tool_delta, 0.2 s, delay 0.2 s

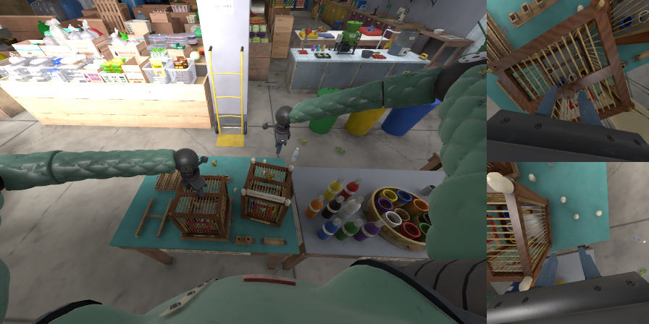R 191 630 643, 0 100 -1, 3 1 100, 40. L -204 641 379, 0 100 0, 74 0 -67, 40. Base. Head -7 49. Camera 1677, 0 76 65, 100 0 0

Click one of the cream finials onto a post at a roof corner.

R521524611499500500500 L466455446 E501500
